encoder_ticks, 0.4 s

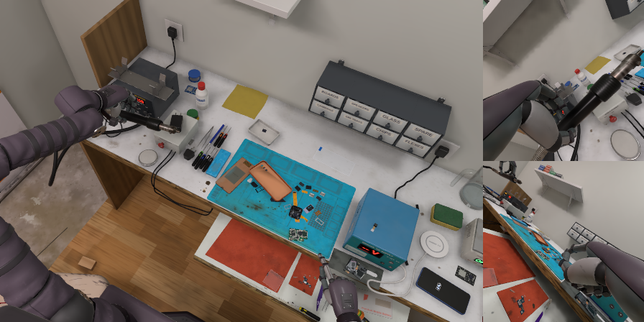R joints -68 -64 -97 139 -70 2 -27, 492 -332 812, 50 30 -81, 70 41 58, 0, tips 35 89 106, 29 117 140, 6 32 67, -9 29 61, -21 30 56. L joints 77 19 66 109 -63 18 23, 623 456 985, 20 4 -98, -98 1 -20, 24, tips 17 -22 139, 21 -61 141, 4 -60 141, -12 -58 134, -27 -56 121. Torso joints 441. Camera 75 -186 1932, 51 21 -84, 46 -89 6
1274,1321,943,3634,1252,2076,1746,0,35,89,106,29,117,140,6,32,67,-9,29,61,-21,30,56,2923,2262,2804,3292,1332,2251,2308,24,17,-22,139,21,-61,141,4,-60,141,-12,-58,134,-27,-56,121,441

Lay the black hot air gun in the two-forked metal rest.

1274,1323,943,3635,1252,2075,1746,0,35,89,105,29,117,140,6,31,67,-9,29,61,-21,30,57,2893,2463,2877,3042,1366,2380,2060,9,14,-50,130,19,-42,134,4,-52,136,-12,-58,134,-27,-56,121,440
